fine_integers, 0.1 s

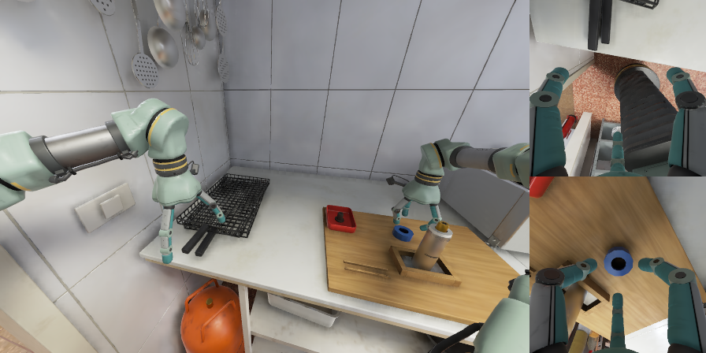R 329 -701 95, 0 0 -100, -34 -94 0, 68, tips 0 -42 146, 36 21 147, -36 21 146. L 482 -16 203, 0 0 -100, 0 -100 0, 142, tips 0 82 147, 71 -41 147, -71 -41 147. Base. Camera 108 -43 499, 81 -39 -44, -43 -90 0
32914,-70052,9452,-30910,5395,-7,6752,0,-4188,14634,3641,2080,14659,-3596,2065,14618,48228,-1564,20264,-31398,-1,25,14210,0,8201,14657,7108,-4108,14653,-7108,-4108,14653,0,0,0

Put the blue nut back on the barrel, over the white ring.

32809,-70072,8866,-30909,5399,0,6769,0,-4158,14632,3649,2084,14653,-3611,2062,14611,48236,-1572,20263,-31408,0,8,14210,0,8202,14656,7108,-4107,14653,-7108,-4108,14653,0,-3,-3
